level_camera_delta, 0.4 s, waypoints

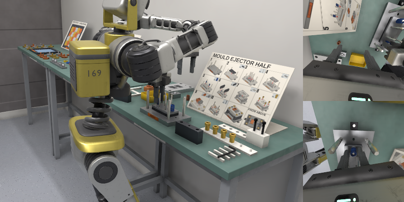R 51 422 1292, 0 100 0, 64 0 77, 28. L 179 312 1408, 0 100 0, -82 0 -58, 68. Base. Camera 488, 1 32 95, 100 -4 0

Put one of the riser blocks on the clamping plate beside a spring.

R506425483500500500500 L500500500500500500500 B500500500
